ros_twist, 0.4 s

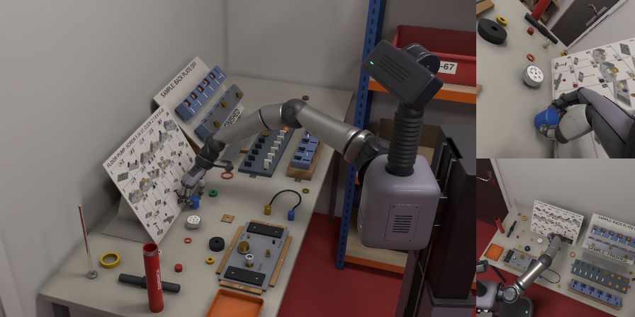R 601 -330 38, 0 0 -100, 77 63 0, 25, tips 13 19 104, 20 55 106, 5 56 106, -8 34 51. Base. Camera 400 1149 1126, 3 -85 -53, -100 -4 0

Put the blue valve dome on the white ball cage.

twist: {linear: {x: 0.001, y: 0.001, z: 0.059}, angular: {x: 0.00, y: 0.00, z: 0.00}}
gripper: {position: 0.010}
thumb: {thumb_x: 0.000, thumb_y: 0.000, thumb_z: 0.000}
index: {index_x: 0.000, index_y: 0.000, index_z: 0.000}
middle: {middle_x: 0.000, middle_y: 0.000, middle_z: 0.000}
ring: {ring_x: 0.000, ring_y: 0.000, ring_z: -0.006}
cmd_vel: {linear: {x: 0.000, y: 0.000}, angular: {z: 0.000}}
